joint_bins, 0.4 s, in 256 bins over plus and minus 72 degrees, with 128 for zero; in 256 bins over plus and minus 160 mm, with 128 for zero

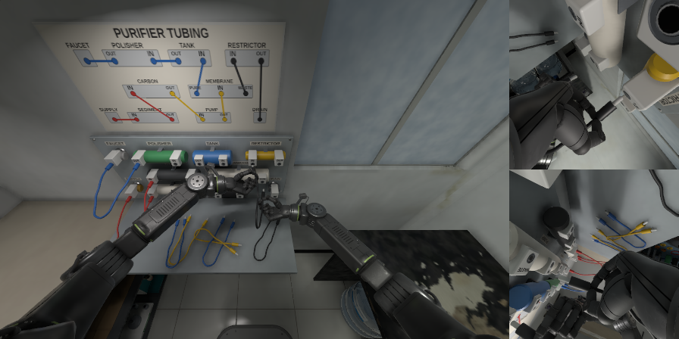R joints 22 27 -40 79 128 -50 96, 518 -22 227, 31 78 55, -8 59 -80, 0, tips 15 30 91, 16 44 92, 6 38 52, -8 36 47, -18 35 43. L joints 37 30 -48 86 120 -42 107, 556 -10 324, 20 -85 49, -7 49 87, 0, tips 15 -30 91, 16 -45 92, 6 -38 52, -8 -37 47, -18 -35 43. Torso joints 851. Base. Head 0 44. Camera 137 0 746, 72 0 -69, 0 -100 0

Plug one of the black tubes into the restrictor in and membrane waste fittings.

128 128 128 128 128 128 128 2 128 128 128 128 128 128 128 128 128 128 128 128 128 128 128 130 126 129 123 129 126 125 0 128 128 128 128 128 128 128 128 128 128 128 128 128 128 128 128 128 128 128 128 128
